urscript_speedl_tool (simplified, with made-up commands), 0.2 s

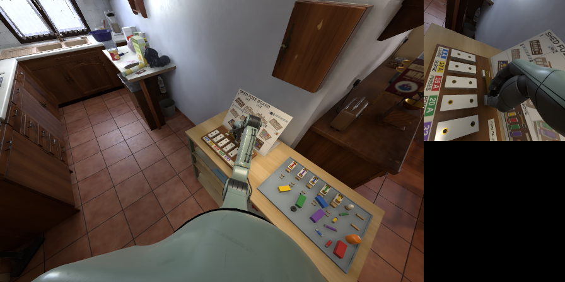R 168 706 641, 0 100 -1, -12 1 99, 16, tips 19 37 149, 30 71 149, 8 73 150, -14 52 67. Base. Camera 1614, 0 76 65, 100 0 0

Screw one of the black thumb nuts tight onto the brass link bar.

speedl(in_tool([0.087, 0.208, -0.003, 0.00, -0.01, -0.27]), a=5)
rq_move(253)
set_thumb([0.000, 0.000, 0.000])
set_index([0.000, 0.000, 0.000])
set_middle([0.000, 0.000, 0.000])
set_ring([0.000, 0.000, 0.000])
set_base([0.000, 0.000, 0.00])
